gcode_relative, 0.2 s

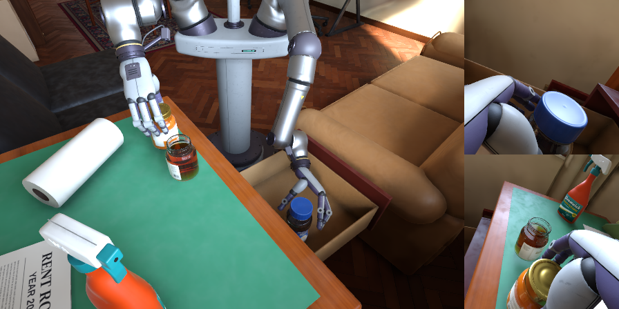R 681 -100 837, -4 17 -98, 97 26 1, 68, tips 17 9 137, 26 94 138, 6 94 138, -16 94 134. L 727 287 532, 77 -36 -53, -43 -90 -2, 106, tips 17 12 136, 28 -113 138, 6 -114 138, -17 -114 134. Camera 1211 156 1255, -70 -11 -70, -12 99 -3

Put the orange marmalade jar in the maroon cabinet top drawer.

T1 G91 G1 X0.0 Y0.0 Z0.0 A0.0 B0.0 C0.0 S61.6
T1 M100 (thumb) 0.0 2.0 0.0
T1 M100 (index) -0.3 -3.0 0.0
T1 M100 (middle) 0.0 1.2 0.0
T1 M100 (ring) 0.3 -3.1 0.0
T2 G91 G1 X-4.0 Y1.2 Z9.9
